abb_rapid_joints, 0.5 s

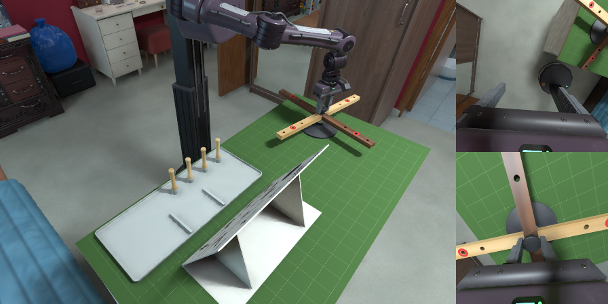R joints 79 -2 -97 48 -78 -4 172, 556 12 97, 0 0 -100, -54 -84 0, 34. L joints 14 120 -2 123 -84 31 120, 338 406 360, 0 0 -100, 0 -100 0, 110. Torso joints 860. Base. Camera 711 -1063 761, -37 65 -67, 87 49 0
T_ROB_R: MoveAbsJ [79.1,-1.6,-96.5,47.8,-78.0,-3.8,172.3], vmax, fine, tool0;
T_ROB_R: g_MoveTo 34.0;
T_ROB_L: MoveAbsJ [14.2,119.6,-2.1,123.2,-84.4,31.1,120.4], vmax, fine, tool0;
T_ROB_L: g_MoveTo 110.0;
Set_torso [860.2];
Set_base [0.0,0.0,0.0];

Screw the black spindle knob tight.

T_ROB_R: MoveAbsJ [79.1,-1.6,-96.6,47.7,-78.0,-3.8,172.3], vmax, fine, tool0;
T_ROB_R: g_MoveTo 49.0;
T_ROB_L: MoveAbsJ [14.4,119.5,-2.2,123.2,-84.5,31.1,120.3], vmax, fine, tool0;
Set_base [-0.1,0.0,0.0];
